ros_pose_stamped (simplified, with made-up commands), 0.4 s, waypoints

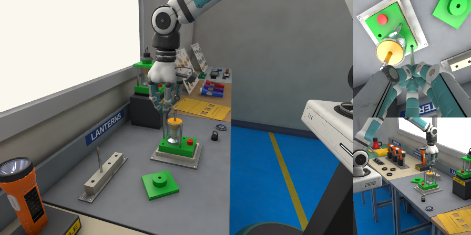R 617 -15 187, 0 1 -100, 100 10 0, 3, tips 0 -9 148, 9 -3 147, 6 8 148, -5 8 149, -9 -3 147. Camera 492 548 428, 13 -89 -43, -98 -17 5
pose: {position: {x: 0.6175, y: -0.0148, z: 0.1867}, orientation: {x: -0.672, y: -0.740, z: -0.003, w: 0.003}}
gripper: {position: 0.0032}
thumb: {thumb_x: 0.0000, thumb_y: -0.0088, thumb_z: 0.1481}
index: {index_x: 0.0093, index_y: -0.0025, index_z: 0.1474}
middle: {middle_x: 0.0060, middle_y: 0.0082, middle_z: 0.1483}
ring: {ring_x: -0.0052, ring_y: 0.0083, ring_z: 0.1489}
little: {little_x: -0.0093, little_y: -0.0028, little_z: 0.1472}

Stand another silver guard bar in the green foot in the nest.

pose: {position: {x: 0.6175, y: -0.0149, z: 0.1808}, orientation: {x: -0.671, y: -0.741, z: -0.002, w: 0.001}}
gripper: {position: 0.0000}
thumb: {thumb_x: 0.0000, thumb_y: -0.0003, thumb_z: 0.1438}
index: {index_x: 0.0000, index_y: 0.0004, index_z: 0.1422}
middle: {middle_x: -0.0016, middle_y: -0.0015, middle_z: 0.1416}
ring: {ring_x: 0.0028, ring_y: -0.0019, ring_z: 0.1418}
little: {little_x: -0.0015, little_y: 0.0007, little_z: 0.1425}
